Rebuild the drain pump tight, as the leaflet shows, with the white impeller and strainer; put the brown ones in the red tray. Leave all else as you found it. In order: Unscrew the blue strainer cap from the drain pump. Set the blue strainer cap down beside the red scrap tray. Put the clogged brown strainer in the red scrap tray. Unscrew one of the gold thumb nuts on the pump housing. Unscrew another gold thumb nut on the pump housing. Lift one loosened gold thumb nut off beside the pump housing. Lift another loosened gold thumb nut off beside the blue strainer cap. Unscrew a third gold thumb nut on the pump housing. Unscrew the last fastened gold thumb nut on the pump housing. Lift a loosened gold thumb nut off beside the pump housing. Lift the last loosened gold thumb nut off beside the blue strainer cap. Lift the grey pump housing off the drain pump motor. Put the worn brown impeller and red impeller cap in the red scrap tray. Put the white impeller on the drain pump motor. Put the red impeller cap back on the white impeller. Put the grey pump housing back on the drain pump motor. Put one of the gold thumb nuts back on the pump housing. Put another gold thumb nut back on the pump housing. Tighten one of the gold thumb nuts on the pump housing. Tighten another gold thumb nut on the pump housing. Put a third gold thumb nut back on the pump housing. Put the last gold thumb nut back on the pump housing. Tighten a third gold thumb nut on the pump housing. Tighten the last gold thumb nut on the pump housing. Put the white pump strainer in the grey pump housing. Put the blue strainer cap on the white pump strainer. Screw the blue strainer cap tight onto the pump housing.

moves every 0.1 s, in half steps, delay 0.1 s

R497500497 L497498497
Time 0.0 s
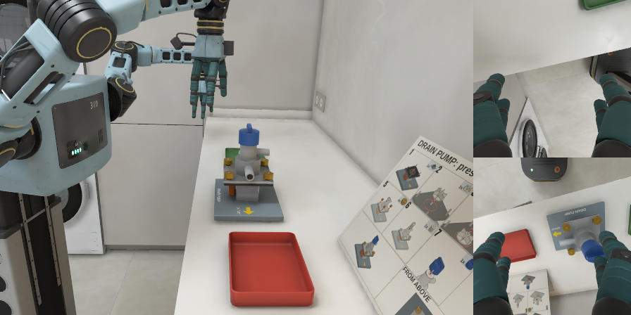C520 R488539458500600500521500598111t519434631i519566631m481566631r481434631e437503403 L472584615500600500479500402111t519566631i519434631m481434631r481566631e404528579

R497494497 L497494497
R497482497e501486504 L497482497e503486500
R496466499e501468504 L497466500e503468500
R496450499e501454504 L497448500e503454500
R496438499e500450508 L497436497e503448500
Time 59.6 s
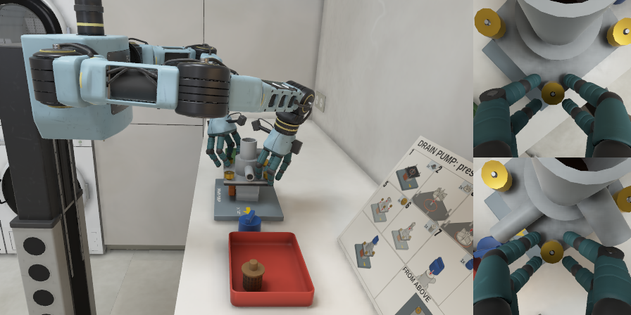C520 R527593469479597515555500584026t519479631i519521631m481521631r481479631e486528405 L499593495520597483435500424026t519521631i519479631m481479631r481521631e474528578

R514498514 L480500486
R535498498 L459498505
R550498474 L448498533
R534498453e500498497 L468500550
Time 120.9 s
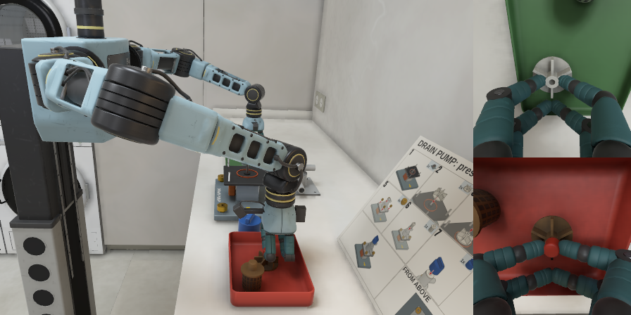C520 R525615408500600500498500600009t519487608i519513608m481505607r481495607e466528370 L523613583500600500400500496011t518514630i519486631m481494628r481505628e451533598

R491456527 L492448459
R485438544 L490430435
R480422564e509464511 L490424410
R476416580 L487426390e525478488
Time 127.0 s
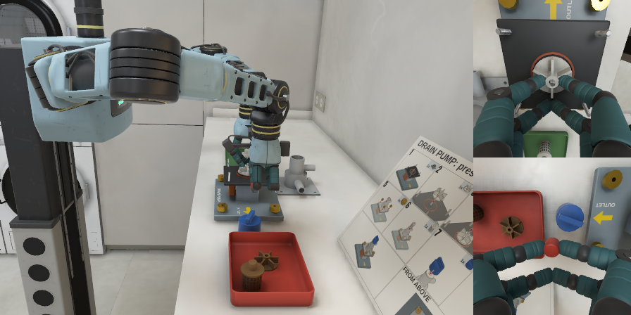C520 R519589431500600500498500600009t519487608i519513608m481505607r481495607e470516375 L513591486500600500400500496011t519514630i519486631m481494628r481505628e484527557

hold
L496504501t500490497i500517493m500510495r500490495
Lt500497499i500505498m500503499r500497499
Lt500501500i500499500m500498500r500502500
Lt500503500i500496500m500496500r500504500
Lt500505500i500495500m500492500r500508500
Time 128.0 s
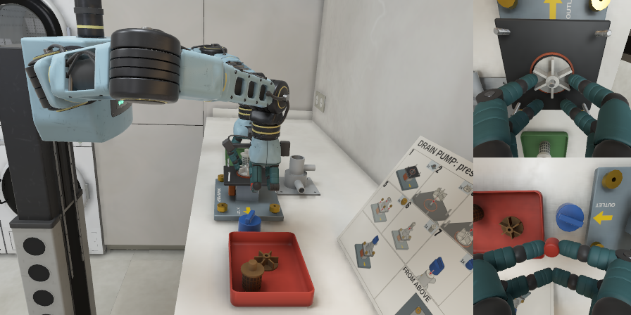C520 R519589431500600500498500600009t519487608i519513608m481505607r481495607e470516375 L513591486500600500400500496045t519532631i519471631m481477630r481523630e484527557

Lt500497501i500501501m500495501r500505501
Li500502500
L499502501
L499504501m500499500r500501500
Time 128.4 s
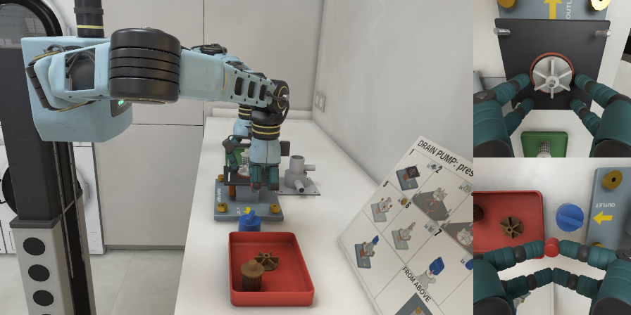C520 R519589431500600500498500600009t519487608i519513608m481505607r481495607e470516375 L513591486500600500400500496053t519535631i519465631m481467631r481533631e484527557

hold
hold
hold
R497498506 L499496501
R496498518 L503488506500506500500
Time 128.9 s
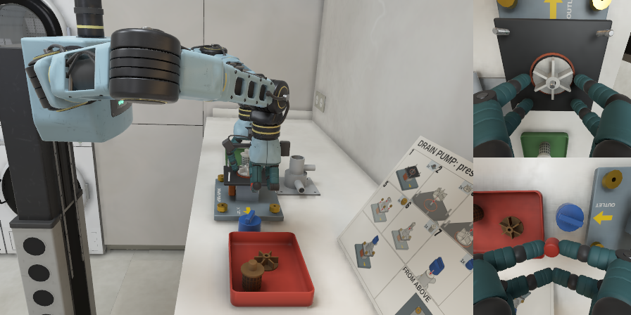C520 R519589431500600500498500600009t519487608i519513608m481505607r481495607e470516375 L513592486500600500400500496052t519534631i519466631m481466631r481534631e484527556

R496500538 L514476514500518500500
R497500569 L539470529500542500500
R498500598 L563470544500568500500
R497500622e552494581 L589482558500594500500
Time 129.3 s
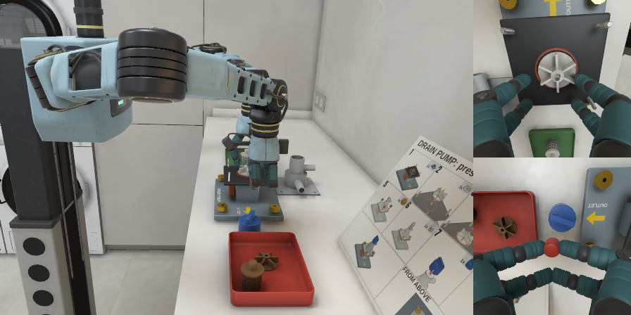C520 R519589437500600500498500600009t519487608i519513608m481505607r481495607e473516379 L516589488500600500400500507052t519534631i519466631m481466631r481534631e483526557

R495500632e554494597 L604494567500612500500
R495500637e550498607 L612504571500622500500
R494500636e543506608 L610508567501624499500
R494504625e534510605 L604508562500622497500
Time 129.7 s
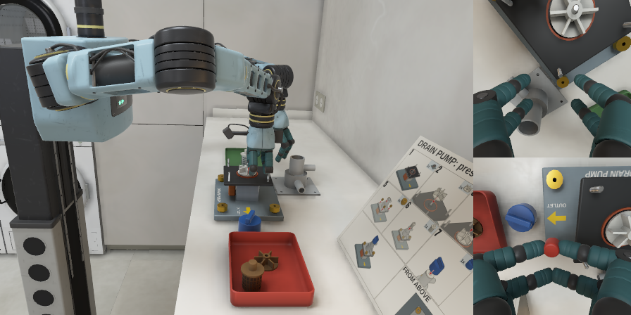C520 R519589459500600499498501600009t519487608i519513608m481505607r481495607e482515395 L534587499499600500424499565052t519534631i519466631m481466631r481534631e484527557

R493506608 L593506553500612497500
R496510579 L570506543500588497500
R495510551 L546506527500562497500
R496506524 L523502514503534497500
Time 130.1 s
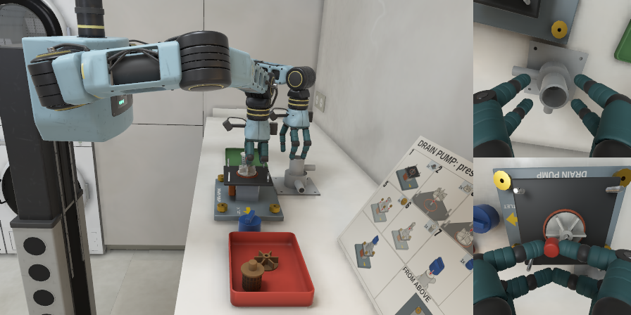C520 R518590479500600499498501600009t519487608i519513608m481505607r481495607e487517411 L551589509499600499481500598052t519534631i519466631m481466631r481534631e485529549

L507500504503516497500
hold
hold
hold
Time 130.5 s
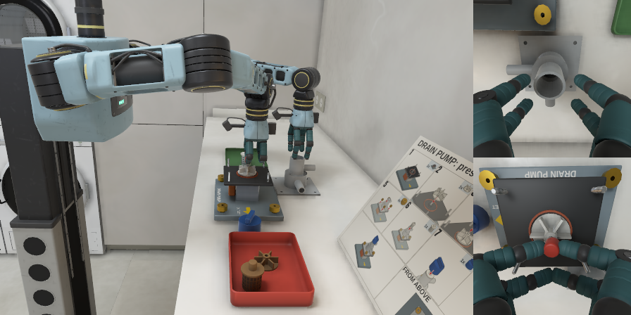C520 R518591482500600500498500600009t519487608i519513608m481505607r481495607e487518414 L554589511500600500497500600052t519534631i519466631m481466631r481534631e486529546

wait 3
R499498499
hold
Ri500490494
R499500499
hold
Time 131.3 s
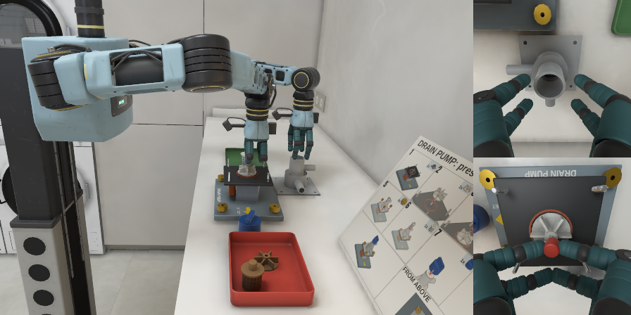C520 R518591482500600500498500600010t519487608i519513608m481505607r481495607e487518414 L554589511500600501497499600052t519534631i519466631m481466631r481534631e486529546

hold
R497500497
R497502494
R497504494
R497504497
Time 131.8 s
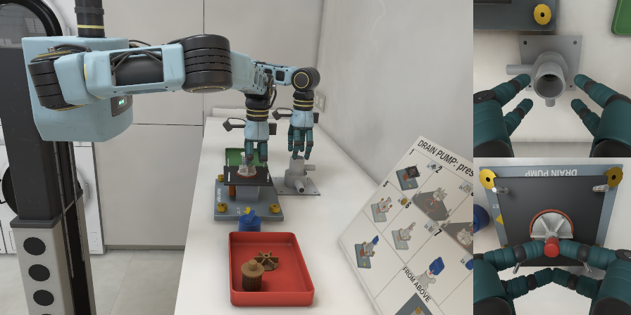C520 R518591482500600500498500600010t519487608i519513608m481505607r481495607e487518414 L554589511500600501497499600052t519534631i519466631m481466631r481534631e486529546

R496506499
R497506500
R497508500
R499508499
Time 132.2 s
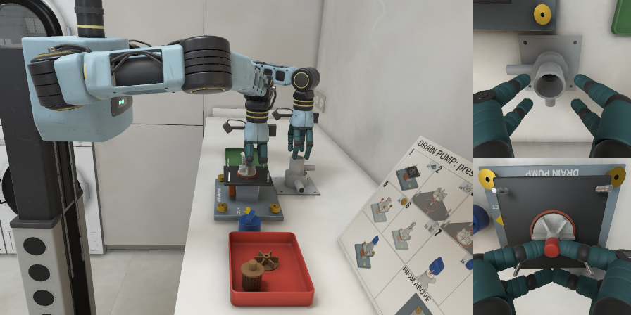C520 R518592481500600500498500600009t519487608i519513608m481505607r481495607e487518414 L554589511500600501497499600052t519534631i519466631m481466631r481534631e486529546

R499508499
R499508499
R499506499
hold
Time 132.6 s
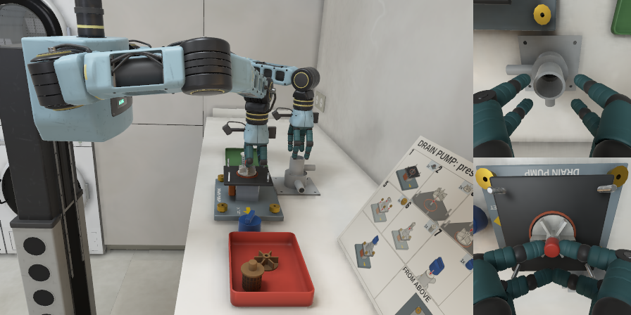C520 R518594482500600500498500600009t519487607i519513608m481505607r481495607e487519414 L554589511500600501497499600052t519534631i519466631m481466631r481534631e486529546

hold
R499500499
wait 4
R499500499
hold
Rt500506497i500489492m500492493r500508493
Rm500494493r500506493
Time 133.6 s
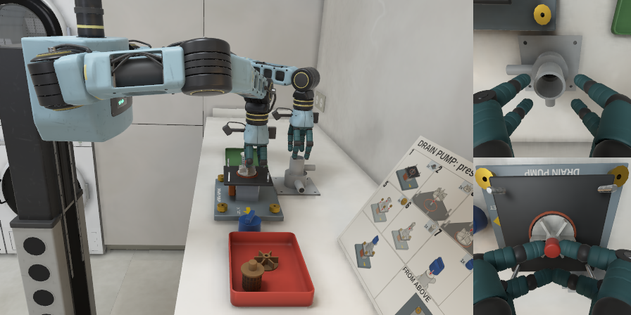C520 R518594481500600500498500600009t519487607i519513608m481505607r481495607e487519414 L554589511500600501497499600052t519534631i519466631m481466631r481534631e486529546

Rt500504498i500493495m500496496r500504496
Rt500501499i500498499m500501499r500499499
Rt500499500i500502500m500504501r500496501
Rt500496500i500504500m500506501r500494501
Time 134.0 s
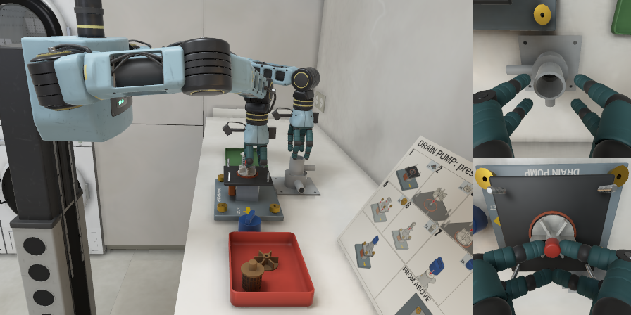C520 R518594481500600500498500600011t519487607i519514608m481507607r481494606e487519414 L554589511500600501497499600052t519534631i519466631m481466631r481534631e486529546

Rt500493500i500506500m500511501r500489501
Rt500491501i500508500m500513501r500487501
R497498500t500496501i500503500m500510501r500490501
Rt500500501
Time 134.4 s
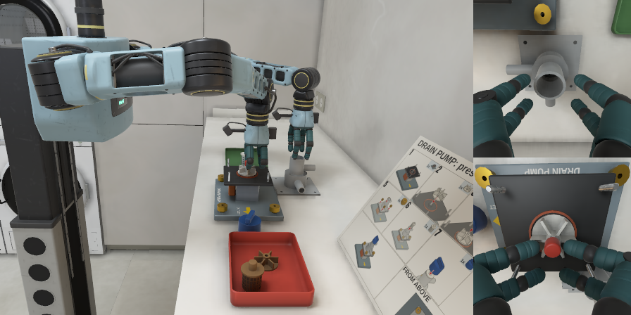C520 R518594481500600500498500600025t519479608i519521609m481518608r481482608e487519414 L554589511500600501497499600052t519534631i519466631m481466631r481534631e486529546

Rm500502501r500498501
R496500499
R499502499
R499502499
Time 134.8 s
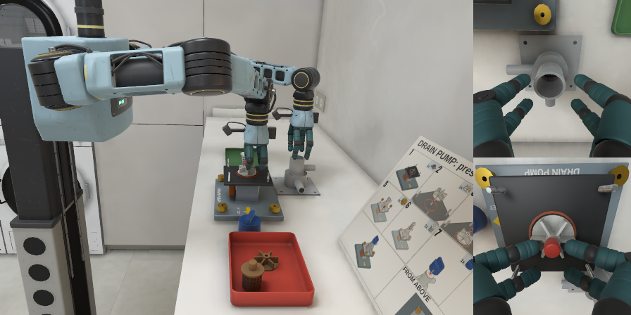C520 R518594481500600500498500600024t519480609i519520609m481521609r481479609e487519414 L554589511500600501497499600052t519534631i519466631m481466631r481534631e486529546

R497498500m500499500r500501500
R497484500i500500501
R497472500
R497470500
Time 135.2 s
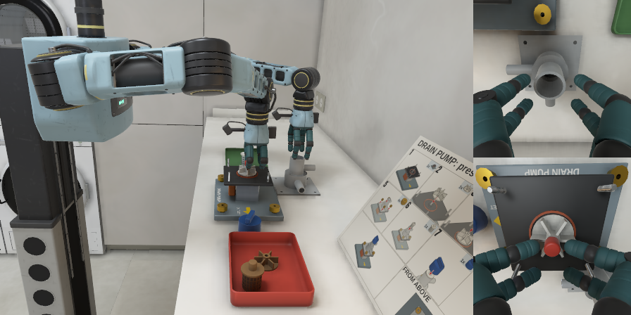C520 R518593482500600500498500600024t519480609i519520609m481521609r481479609e487519414 L554589511500600501497499600052t519534631i519466631m481466631r481534631e486529546

R496474499
hold
R497492500
hold
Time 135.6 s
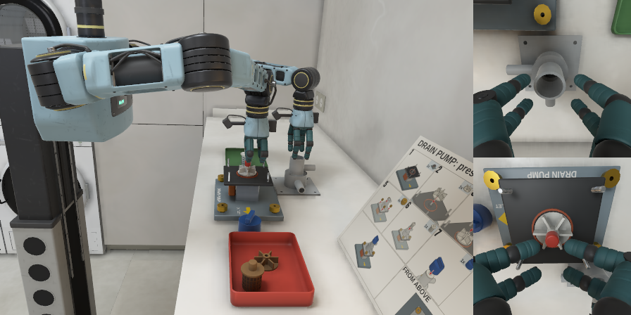C520 R518589481500600500498500600024t519480609i519520609m481520609r481480609e487517413 L554589511500600501497499600052t519534631i519466631m481466631r481534631e486529546

hold
hold
Rt500505500i500495499m500495500r500505500
hold
Ri500495500m500495500r500505500
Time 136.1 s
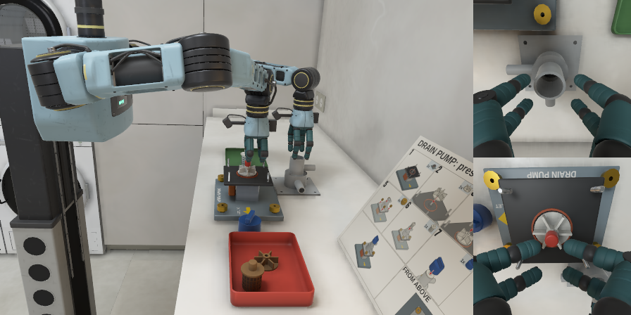C520 R518589482500600500498500600019t519483609i519518609m481518609r481482609e487517413 L554589511500600501497499600052t519534631i519466631m481466631r481534631e486529546

Rt500505500i500495500m500495500r500505500
Ri500495500m500495500r500505500
Rt500505500i500495500m500495500r500505500
Rt500505500i500495500m500495500r500505500
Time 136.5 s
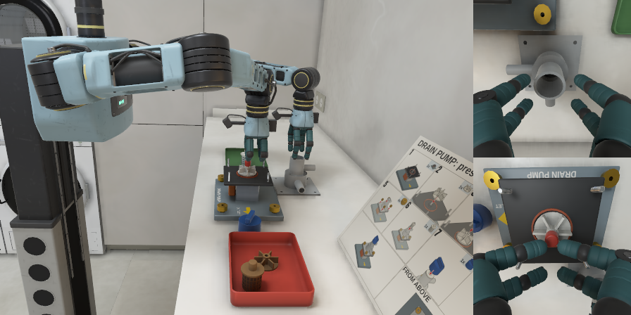C520 R518589482500600500498500600008t519488609i519513609m481513609r481487609e487517413 L554589511500600501497499600052t519534631i519466631m481466631r481534631e486529546

Rt500505500i500495500m500495500r500505500
Rt500505500i500495500m500495500r500505500
Rt500504500i500495500m500495500r500505500
Rt500503498i500495497m500495497r500505497
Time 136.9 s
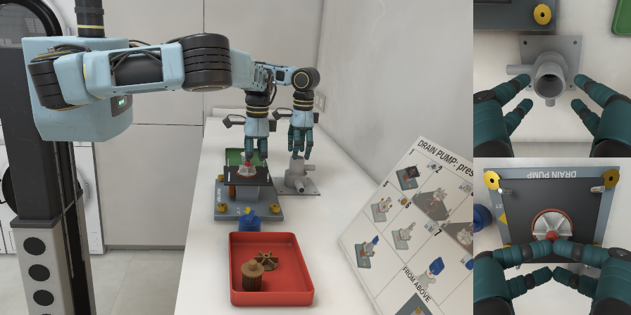C520 R518589482500600500498500600000t519494609i519507609m481507609r481493609e487517413 L554589511500600501497499600052t519534631i519466631m481466631r481534631e486529546

Rt500504497i500493495m500494496r500506496
Rt500502499i500497498m500497498r500502498
Rm500498499r500502499
Rt500501500i500498499
R497502500t500501499i500498498
hold
R496502499i500498498
Rt500501499m500499498r500502498
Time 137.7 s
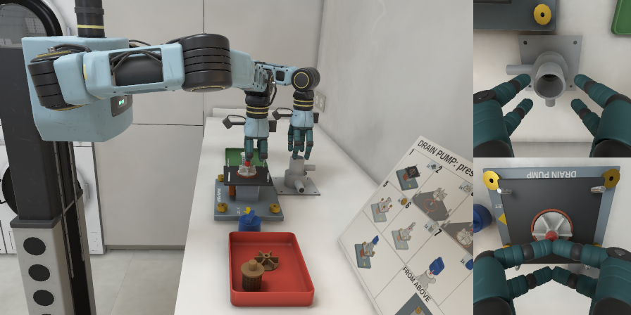C520 R518589482500600500498500600000t519494609i519507609m481506609r481494609e487518413 L554589511500600501497499600052t519534631i519466631m481466631r481534631e486529546

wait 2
R499502499r500501499
R499506499
R499510499i500499498
R497516500t500508493i500488489m500487489r500512489
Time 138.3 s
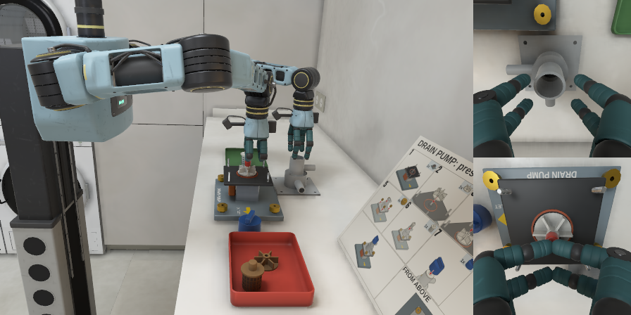C520 R518590482500600500498500600000t519494608i519507608m481507608r481494609e487518413 L554589511500600501497499600052t519534631i519466631m481466631r481534631e486529546

R499520501t500514486i500479478m500479477r500521477
R500524500t500516483i500476471m500476469r500524469
R499524499500500500500i500477474m500477471
R500522497t500515486
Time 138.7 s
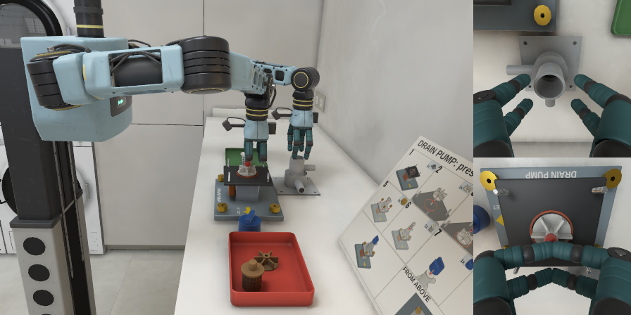C520 R518591482500600500498500600000t519496604i519505604m481504606r481496607e487519414 L554589511500600500497500600052t519534631i519466631m481466631r481534631e486529546

R500522497500500500500t500516487i500477476r500523471
hold
hold
hold
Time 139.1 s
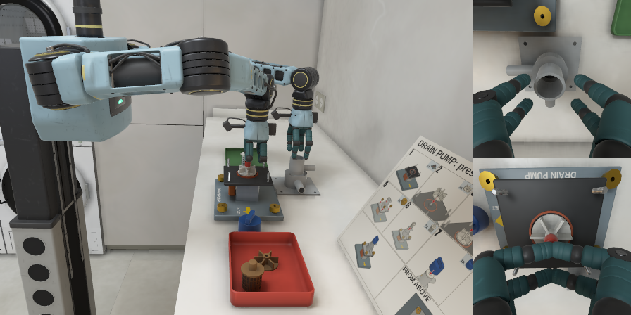C520 R518591482499600501498499600000t519496604i519505604m481504607r481496607e487519414 L553589511500600501497499600052t519534631i519466631m481466631r481534631e486530546

R500506497
R500490494
R498464487499502499500e494476486
R498442473500504497500t500516485i500476473e491464475
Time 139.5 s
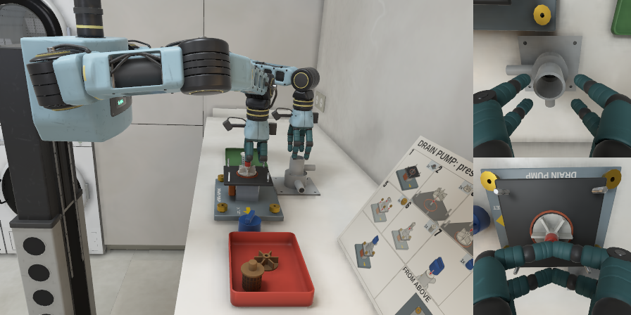C520 R518591482499600500498500600000t519497606i519505606m481504607r481496607e487519414 L554589511500600500497500600052t519534631i519466631m481466631r481534631e486530546

R492440442500510497500t500516484e485464447
R488456408500516500500i500476471e477474420
R488480374500522500500e465488392
R487498352499524501500e454498381
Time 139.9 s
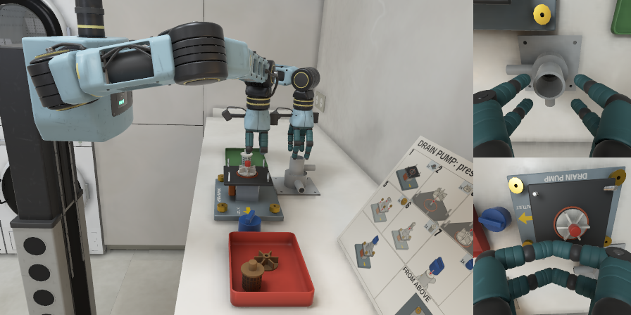C520 R517582471500600500505500600000t519496606i519505607m481504607r481496607e485513405 L554589511500600500497500600052t519534631i519466631m481466631r481534631e486529546

R489506342499526501500e441506377
R487508340499526501500t500515484i500478472m500478473r500522472e433510385
R486510345499526501500t500512487i500480477m500481478r500519477e427512397
R486508356499524501500t500510490i500483482m500484482r500516482
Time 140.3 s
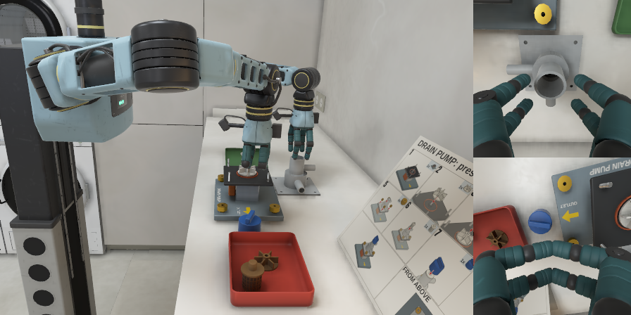C520 R516583440500600501522499598000t519496606i519505607m481504607r481496607e471514378 L554589511500600501497499600052t519534631i519466631m481466631r481534631e486529546

R487506384499520501500t500507493i500487487m500488487r500513487
R491504417499514501500t500504496i500491491m500492491r500509491
R495504453t500501498i500496495m500496495r500504495
R498502482497504500500t500498500i500500499m500500499r500499498
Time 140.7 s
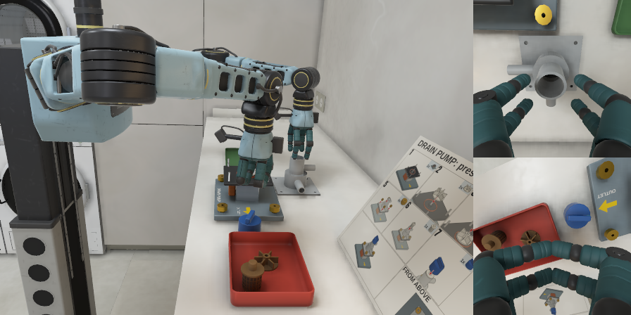C520 R514584423500600501531499595000t519494606i519505606m481506606r481495607e462516368 L554589511500600501497499600052t519534631i519466631m481466631r481534631e486529546

Rt500496501i500504501m500504501r500496501
Rr500496501
Rt500498501
Rt500508494i500490491m500490491r500510491
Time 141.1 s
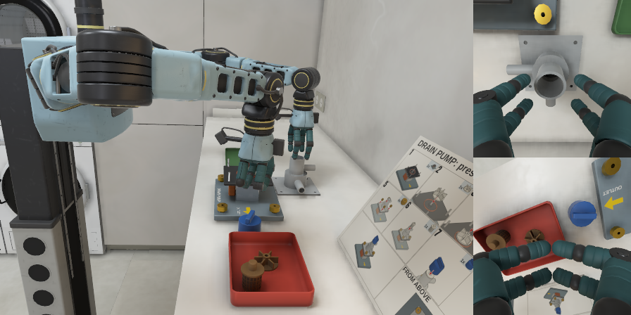C520 R514584422500600500532500595001t519491607i519508607m481509607r481491607e462516368 L554589511500600501497499600052t519534631i519466631m481466631r481534631e486530546

Rt500500502i500500502m500500502r500500502 L496498501
Rt500499503i500501503r500499503
Rt500499503i500502504m500502504r500498504
Rt500499500i500502500m500502500r500499500
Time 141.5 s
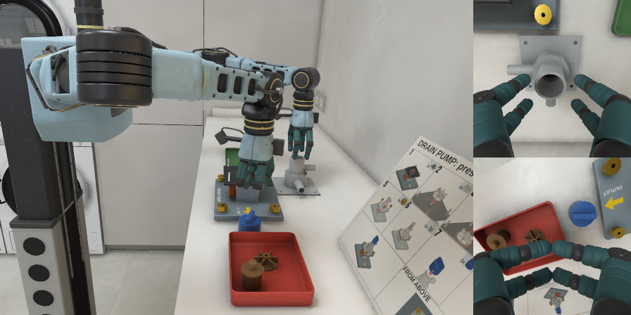C520 R514584422500600500532500595000t519492609i519508609m481508608r481492609e462516368 L554589511500600501497499600052t519534631i519466631m481466631r481534631e486529546

Rt500507492i500488488m500489488r500512488
Rt500514484i500480475m500480475r500520475
Rt500515482i500478471m500478471r500521471
Rt500511488i500483480m500483480r500517480
Rt500508492i500487487m500486486r500513486 L496502501
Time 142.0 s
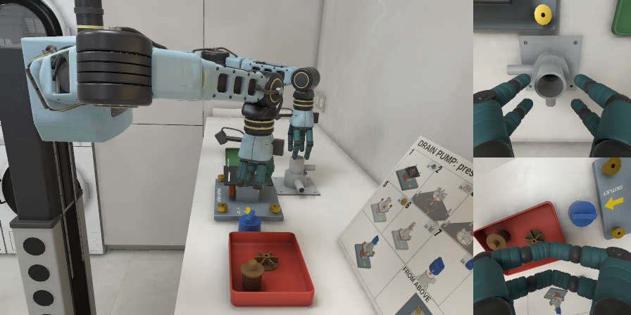C520 R514584422500600500532500595000t519495604i519503603m481505603r481496603e462516368 L554589511500600501497499600052t519534631i519466631m481466631r481534631e486529546

Rt500496505i500505506m500505506r500496505 L494506500
Rt500496505r500495506 L494510500497498500500
Rt500496504i500505505m500505505 L494512500
Rm500502502r500498502 L494512500
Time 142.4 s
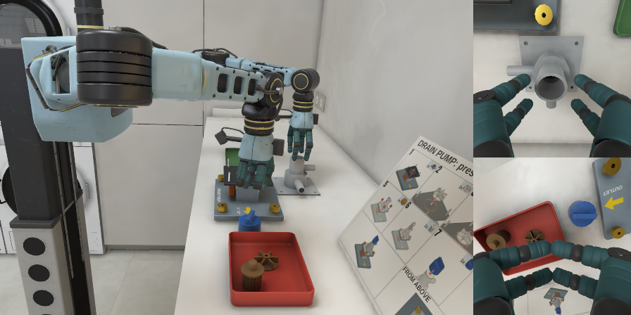C520 R514584422500600500532500595000t519491608i519507607m481508608r481492608e462516368 L554590511500600500496500600052t519534631i519466631m481466631r481534631e486530547

R497498503t500500501i500501501m500500501r500500501 L494512500
Rt500499500i500502500m500502499r500498499 L496512501
Rt500506493i500489489m500489489r500511488 L496514501
Rt500514485i500480477m500480477r500520476 L497514503
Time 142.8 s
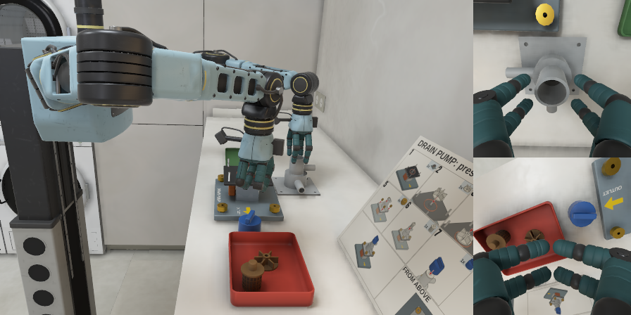C520 R514584422500600500532500595002t519490609i519509608m481510608r481491609e462516368 L553593510500600499496501600052t519534631i519466631m481466631r481534631e485531547

Rt500516481i500477470m500477471r500523470 L496512501
Rt500512489i500483482m500482480r500518480 L496512501
Rt500509492i500487487m500486485r500514485 L496512501
Rt500506494i500491490m500489489r500511489 L496512501
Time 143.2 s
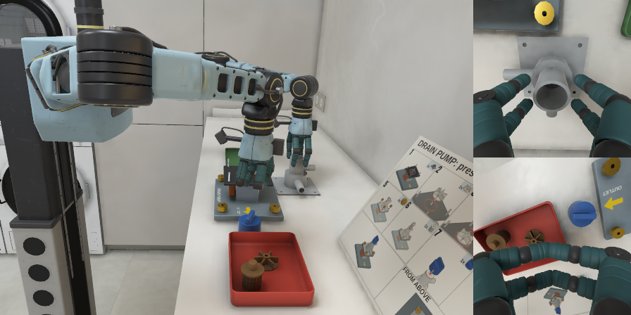C520 R514584422500600500532500595000t519494604i519503603m481505603r481496603e462516368 L553596510500600499496501600052t519534631i519466631m481466631r481534631e485533546

Rt500503497i500494494m500493493r500507493
Rt500500499i500498498m500497497r500503497
Rt500497501i500503501m500501500r500499500
Rt500495503i500507504m500505503r500495503
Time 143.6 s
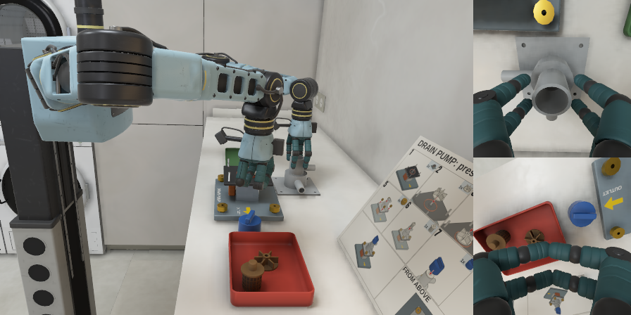C520 R514584422500600500532500595000t519492605i519503603m481506604r481495604e462516368 L553597510500600499496501600052t519534631i519466631m481466631r481534631e485533546

Rt500494504i500509505m500507504r500493504
Rt500499501i500502501m500502501r500498501
Rt500510492i500487489m500488489r500512489 L497498503
Rt500517483i500478475m500479475r500521475
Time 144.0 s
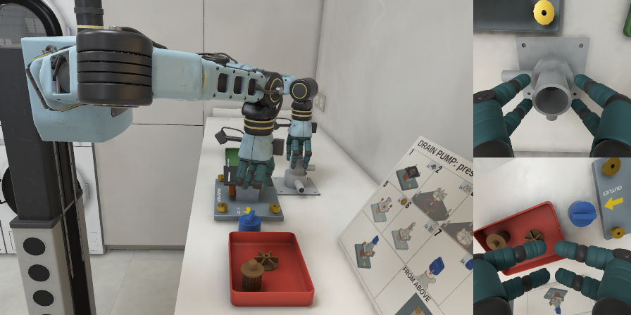C520 R514584422500600500532500595005t519488607i519509606m481510606r481490606e462516368 L553597510500600499496501600052t519534631i519466631m481466631r481534631e485533546

Rt500516484i500479475m500479475r500521475 L497498503
Rt500511489i500486485m500485484r500515484
Rt500508492i500489489m500488490r500511490
Rt500505495i500492493m500492493r500508494
Rt500502497i500496496m500495496r500504497
Rt500499499i500499498m500498498r500502498
Rt500496506i500502502m500502503r500498503
Rt500480521i500522524m500521524r500479524
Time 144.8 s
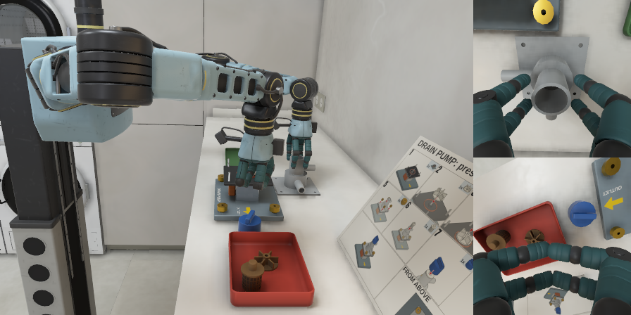C520 R514584422500600500532500595000t519491605i519503602m481506602r481495602e462516368 L553597511500600499496501600052t519534631i519466631m481466631r481534631e485533546

Rt500457528i500550532m500549531r500451531
Rt500448520i500563524m500559523r500439523
Rt500458506i500547509m500544509r500453509
Rt500479498i500524498m500522498r500477498
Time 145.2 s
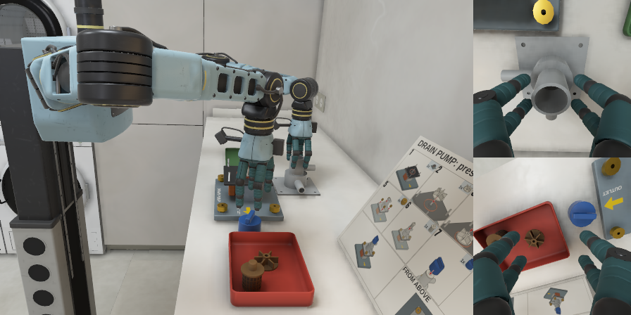C520 R514584422500600500532500595092t519444634i519553635m481554635r481446635e462516368 L553597510500600499496501600052t519534631i519466631m481466631r481534631e485533546

Ri500509497m500509497r500491497
Ri500504498m500504498r500497498
Rt500501500m500502499 Lt500495500i500505500m500505500r500495500
Ri500500499m500501499r500500499 Lt500488500i500512500m500512500r500488500
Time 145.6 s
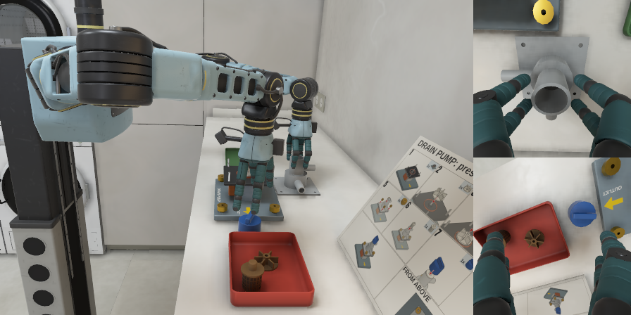C520 R514584422500600500532500595111t518431632i519567631m481568632r481432631e462516368 L553597511500600499496501600052t519534631i519466631m481466631r481534631e485533546

Rm500499500r500501500 Lt500488500i500512500m500512500r500488500
Rt500501499 L496498501501500499500t500489500i500512500m500512500r500488500
Rm500499500r500501500 Lt500489497i500516495m500516495r500483495
Lt500476489i500536481m500536481r500464481
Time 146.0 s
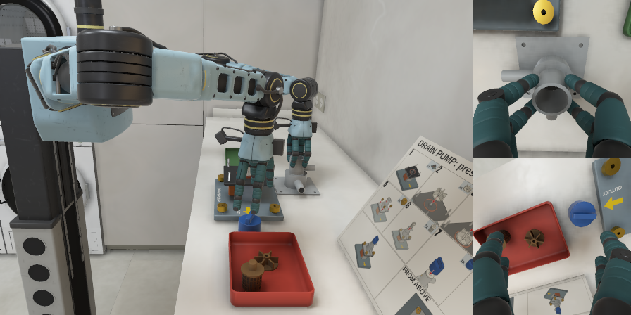C520 R514584422500600500532500595111t518433631i519567631m481567632r481432631e462516368 L553597510500600500496500600028t519522632i519477631m481477632r481522632e485533546

Lt500464477i500550461m500550460r500450460
Ri500499500m500499499r500501500 Lt500466479i500548463m500549462r500452462
Rm500499500 Lm500548463r500453463
Lt498471483m500548462
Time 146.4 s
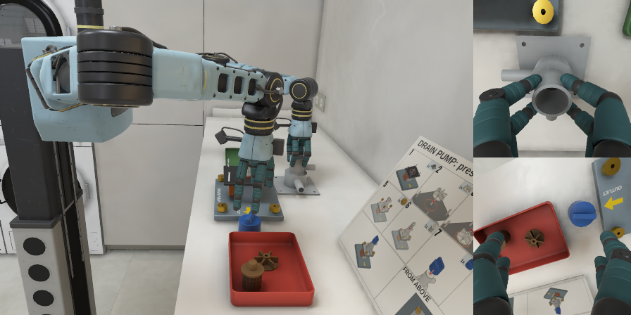C520 R514584423500600500532500595111t518433631i519566631m481566631r481434631e462516368 L553597510501600500496500600020t521517628i519480630m481480630r481520630e485533547

Lt497471483i500548462m500549461r500452462
Lm500549460r500452461
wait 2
Rt500511500i500489500m500489500r500511500 L496484501
Rt500513500i500487500m500488500r500512500 L494466500
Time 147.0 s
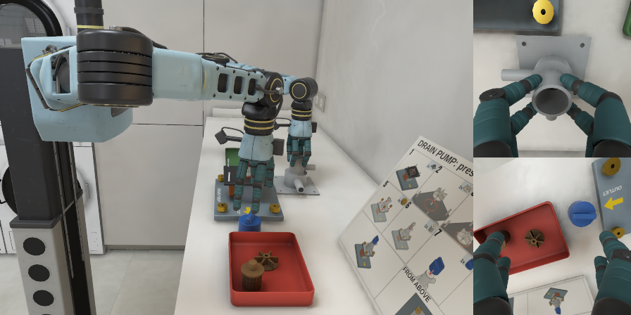C520 R514584422500600500532500595111t518433631i519566631m481566631r481434631e462516368 L553596510501600500496500600020t520517628i519480630m481480630r481520630e485533547

Rt500512500i500488500r500511500 L486434495
Rt500511500i500489500m500491499r500510499 L474406486
Rt500512500i500489500m500490499r500510499 L460382475e497442517
Rt500511500i500488500m500489500r500511500 L446376467
